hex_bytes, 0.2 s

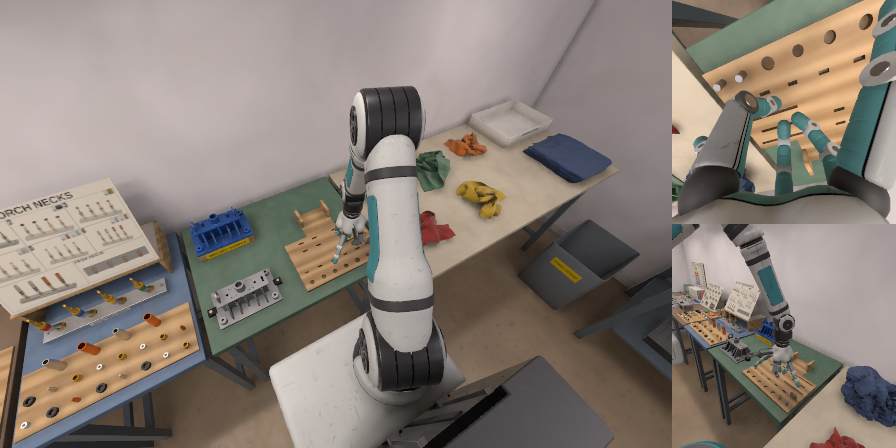R 53 832 584, 0 100 -1, -69 0 72, 20, tips 0 -19 147, 113 -37 129, 10 15 147, -10 15 146, -109 -35 133. Base. Camera 1733, 0 79 62, 100 0 0

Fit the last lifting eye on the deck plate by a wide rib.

6017738417E48039A4DE4800800800800800800800800800800800800800800800800800800
